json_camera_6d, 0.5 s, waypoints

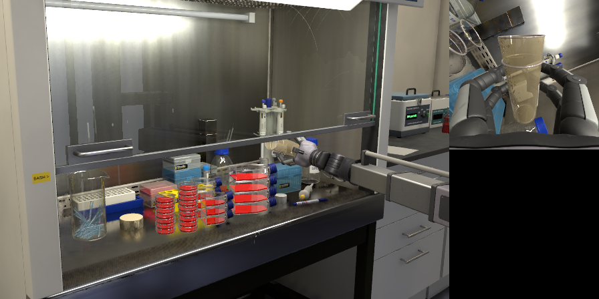R 213 -15 1743, -65 -28 70, 34 -94 -6, 48, tips 18 -33 146, 18 31 146, -18 30 146, -18 -32 146. Camera 1296, 1 -98 -19
{"arm": {"position": [0.213, -0.015, 1.743], "rotation": [-0.679, -0.199, -0.707, 0.340, -0.938, -0.062], "gripper": 0.048, "thumb": [0.018, -0.033, 0.146], "index": [0.018, 0.031, 0.146], "middle": [-0.018, 0.030, 0.146], "ring": [-0.018, -0.032, 0.146]}}

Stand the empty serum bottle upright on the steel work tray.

{"arm": {"position": [0.319, 0.002, 1.725], "rotation": [-0.478, -0.675, -0.562, 0.661, -0.698, 0.276], "gripper": 0.033, "thumb": [0.018, -0.018, 0.143], "index": [0.018, 0.009, 0.140], "middle": [-0.018, 0.008, 0.140], "ring": [-0.018, -0.009, 0.140]}}
